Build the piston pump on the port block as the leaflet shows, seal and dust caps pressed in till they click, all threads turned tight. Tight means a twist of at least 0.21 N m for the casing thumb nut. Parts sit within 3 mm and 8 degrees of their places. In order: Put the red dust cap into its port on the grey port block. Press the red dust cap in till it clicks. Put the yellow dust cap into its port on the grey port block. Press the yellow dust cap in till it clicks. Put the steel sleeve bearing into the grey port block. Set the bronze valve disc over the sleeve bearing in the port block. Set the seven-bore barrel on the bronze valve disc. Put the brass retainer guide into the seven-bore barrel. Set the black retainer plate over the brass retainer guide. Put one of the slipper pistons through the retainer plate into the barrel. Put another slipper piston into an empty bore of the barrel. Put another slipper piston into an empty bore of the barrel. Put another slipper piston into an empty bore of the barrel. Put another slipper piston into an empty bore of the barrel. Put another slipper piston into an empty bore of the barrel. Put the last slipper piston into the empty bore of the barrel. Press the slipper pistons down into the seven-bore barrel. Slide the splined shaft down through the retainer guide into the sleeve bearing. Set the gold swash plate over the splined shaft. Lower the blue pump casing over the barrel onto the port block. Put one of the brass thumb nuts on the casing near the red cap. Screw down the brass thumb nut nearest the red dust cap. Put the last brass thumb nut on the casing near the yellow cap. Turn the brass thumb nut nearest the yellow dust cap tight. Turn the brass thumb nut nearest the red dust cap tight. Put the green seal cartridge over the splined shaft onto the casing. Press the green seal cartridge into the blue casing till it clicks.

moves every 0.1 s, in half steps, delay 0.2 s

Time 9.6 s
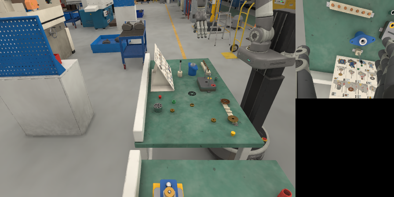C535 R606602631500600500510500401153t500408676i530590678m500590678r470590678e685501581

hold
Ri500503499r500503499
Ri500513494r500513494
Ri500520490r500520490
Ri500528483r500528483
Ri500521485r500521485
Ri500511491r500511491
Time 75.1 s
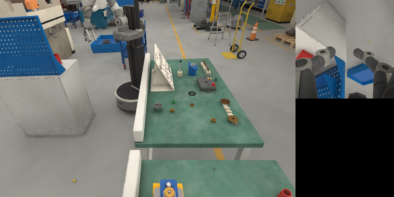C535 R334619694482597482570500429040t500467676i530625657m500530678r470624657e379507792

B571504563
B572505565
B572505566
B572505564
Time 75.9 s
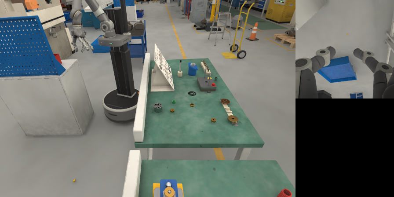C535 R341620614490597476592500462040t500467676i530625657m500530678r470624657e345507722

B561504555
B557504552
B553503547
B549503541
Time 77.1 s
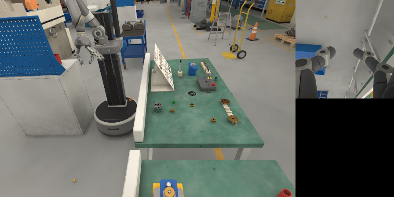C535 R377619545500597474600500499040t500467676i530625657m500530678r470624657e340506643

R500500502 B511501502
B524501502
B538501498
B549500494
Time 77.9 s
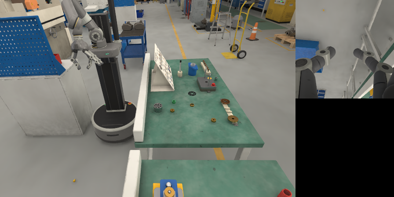C535 R379619519500597474600500501040t500467676i530625657m500530678r470624657e341507618

B544499497
B532499497
B518499497
B507499496
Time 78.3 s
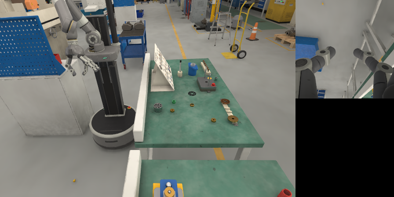C535 R379620496500597475600500501040t500467676i530625657m500530678r470624657e341507595

B506499489
B513499476
R498502496 B521498461
B528498448
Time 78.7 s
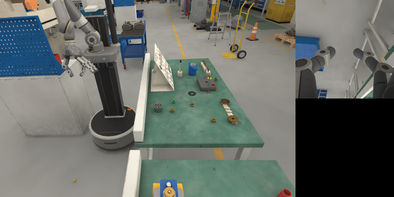C535 R375619493499597474600500498040t500467676i530625657m500530678r470624657e340507590

R496500500 B533497439
B537497432
B538497430
R498500498 B538497430
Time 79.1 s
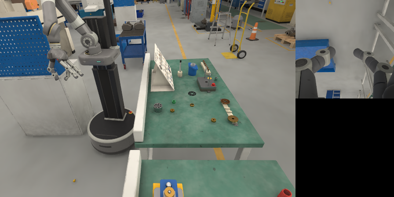C535 R352619483495597475598500481040t500467676i530625657m500530678r470624657e335507585

B537497432
B534497438
B528497448
B522498460
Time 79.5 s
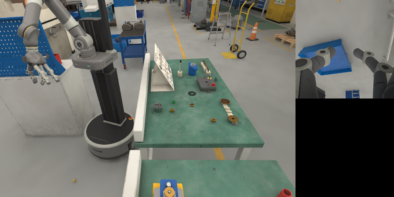C535 R320619475490597476592500460040t500467676i530625657m500530678r470624657e326507579

B516498474
R504500500 B508499487
R504500500
hold
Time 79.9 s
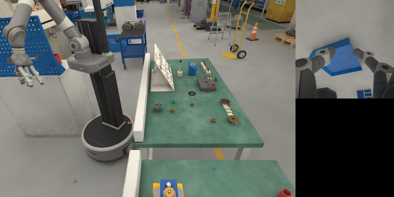C535 R303620473488597478587500450040t500467676i530625657m500530678r470624657e319507576

R502498502
hold
hold
hold
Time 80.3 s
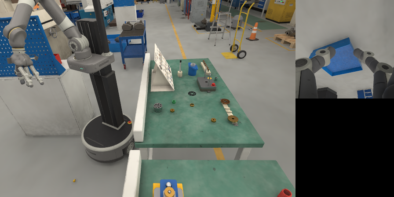C535 R304619473487597478587500450040t500467676i530625657m500530678r470624657e319507576

hold
hold
B500500500
R500504500
R500510500e500510500
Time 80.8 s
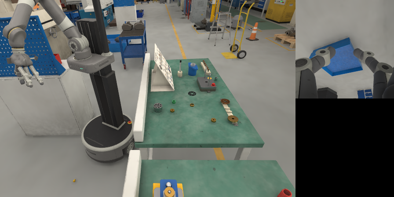C535 R303619474487597478587500450040t500467676i530625657m500530678r470624657e319507576

R500516500e500518502
R500522500e502526502
R500528500e500530500
R500534500e500536500
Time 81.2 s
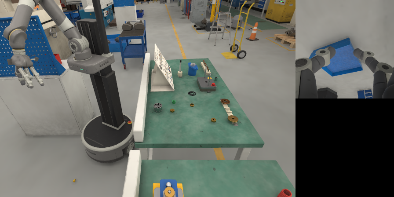C535 R303622474487597478587500450040t500467676i530625657m500530678r470624657e319509576

R500540500e500540500
R500546500e500542498
R500552500e498542496
R500548500e498542496
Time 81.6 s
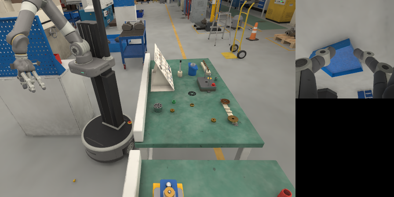C535 R303629474487597478587500450040t500467676i530625657m500530678r470624657e319516576

R500542500e500540500
R500538500e500540500
R500540500e500540500
R500540500e500540500
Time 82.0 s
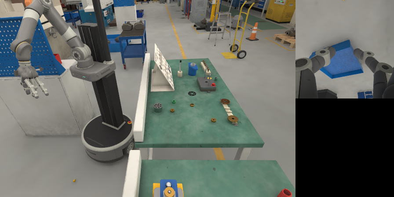C535 R303640474487597478587500450040t500467676i530625657m500530678r470624657e319525575

R500538500e500540502
R500538500e500540500
R500538500e500540500
R500540500e500540500
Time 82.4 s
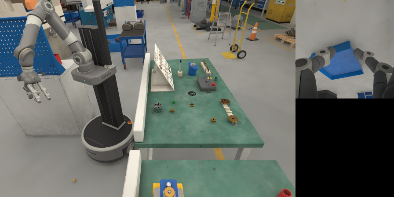C535 R303649474487597478587500450040t500467676i530625657m500530678r470624657e319534575

R500540500e500540500
R500538500e500540500
R500538500e500540500
R500538500e500540500
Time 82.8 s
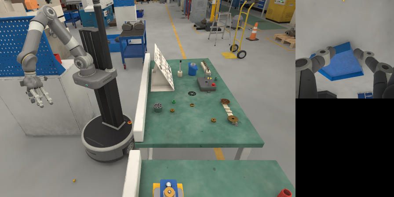C535 R303658474487597478587500450040t500467676i530625657m500530678r470624657e319543575

R500538500e500540500
R500542500e500540498
R500542500e500540498
R500540500e500540500
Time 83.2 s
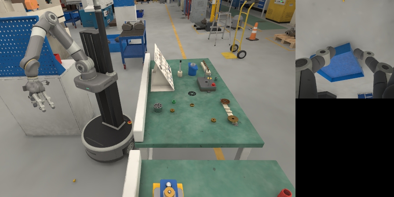C535 R303666474487597478587500450040t500467676i530625657m500530678r470624657e319552575

R500538500e500540500
R500538500e500540500
R500538500e500540500
R500538500e500540502
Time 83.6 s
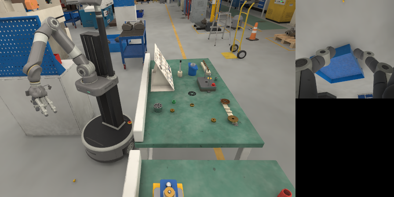C535 R303675474487597478587500450040t500467676i530625657m500530678r470624657e319561575

R500540500e500540500
R500540500e500540500
R500538500e500540500
R500540500e500540500
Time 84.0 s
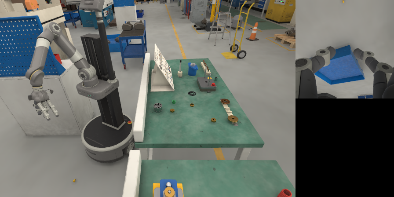C535 R303684474487597478587500450040t500467676i530625657m500530678r470624657e319569575

R500540500e500540500
R500540500e500540500
R500540500e500540500
R500540500e500540500
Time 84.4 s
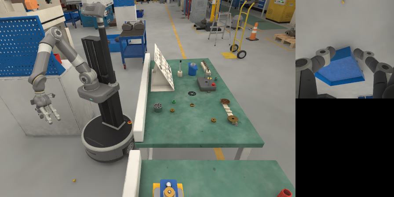C535 R303693474487597478587500450040t500467676i530625657m500530678r470624657e319578575

R500540500e500540500
R500540500e500540500
R500540500e500540500
R500540500e500540502
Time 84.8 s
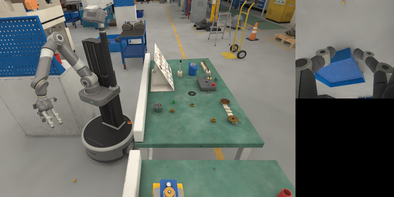C535 R303702474487597478587500450040t500467676i530625657m500530678r470624657e319587575

R500540500e500540502
R500540500e500540500
R500538500e500540502
R500532500e502540504
